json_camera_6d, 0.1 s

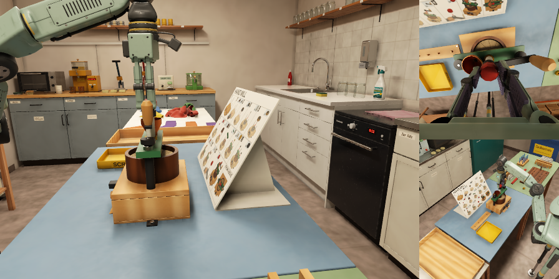R -148 -96 687, 1 97 25, 0 25 -97, 36. Base. Camera 337, -1 -97 -25
{"arm": {"position": [-0.148, -0.096, 0.687], "rotation": [1.000, -0.013, -0.008, -0.004, 0.247, -0.969], "gripper": 0.036}, "base": [0.000, 0.000, 0.000]}

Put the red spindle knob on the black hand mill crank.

{"arm": {"position": [-0.148, -0.095, 0.688], "rotation": [0.868, 0.109, -0.484, -0.496, 0.221, -0.840], "gripper": 0.028}, "base": [0.000, 0.000, 0.000]}
